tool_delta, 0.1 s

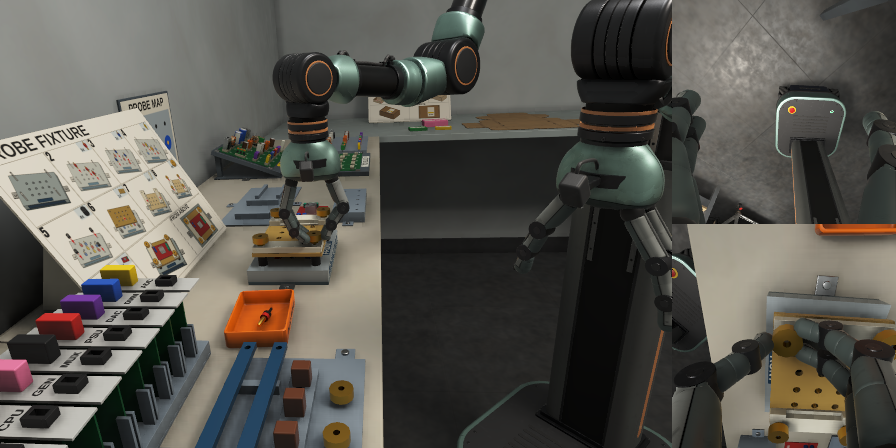R -46 265 687, 0 100 0, -100 0 -4, 15, tips 0 -16 145, 12 16 146, -12 16 146. L 250 234 423, 0 100 0, -61 0 79, 126, tips 0 75 145, 12 -74 147, -12 -74 147. Base. Camera 348, -2 35 94, 100 5 0

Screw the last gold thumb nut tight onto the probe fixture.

R501501500500500557485t500509497i500492498m500495498 L500500500 B500500500
